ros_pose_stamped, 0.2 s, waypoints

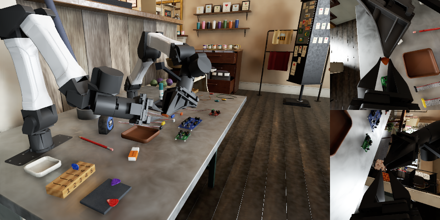R 410 -162 111, 74 61 -27, 1 39 92, 16. L 425 -141 115, -5 -65 -76, -85 43 -31, 21. Camera 640 -731 325, -33 89 -31, 94 35 0
right_pose: {position: {x: 0.4095, y: -0.1620, z: 0.1114}, orientation: {x: 0.229, y: 0.763, z: 0.501, w: 0.337}}
right_gripper: {position: 0.0164}
left_pose: {position: {x: 0.4246, y: -0.1406, z: 0.1148}, orientation: {x: 0.449, y: -0.823, z: 0.291, w: 0.191}}
left_gripper: {position: 0.0210}

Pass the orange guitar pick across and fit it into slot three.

right_pose: {position: {x: 0.4122, y: -0.1628, z: 0.1136}, orientation: {x: 0.229, y: 0.760, z: 0.500, w: 0.347}}
left_pose: {position: {x: 0.4246, y: -0.1407, z: 0.1147}, orientation: {x: 0.449, y: -0.823, z: 0.290, w: 0.191}}
left_gripper: {position: 0.0203}
